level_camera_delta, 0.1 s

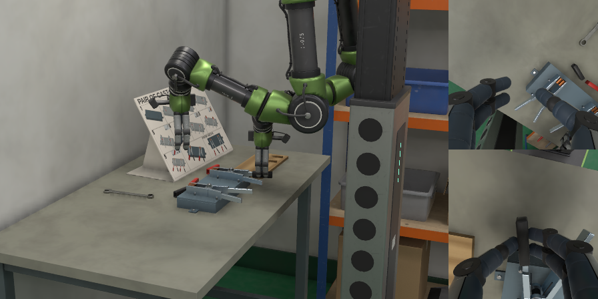R 122 695 2139, 0 100 -1, -12 -1 -99, 8, tips 0 -13 145, 12 13 145, -12 12 146. L -120 524 1880, 0 100 0, -17 0 98, 32, tips 0 25 145, 12 -24 147, -12 -24 147. Base. Camera 1549, 0 28 96, 100 0 0

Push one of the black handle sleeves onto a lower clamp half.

R497500499500500501499t500499500 L500500500500500500501t500500500i500500500m500500501 B500500500
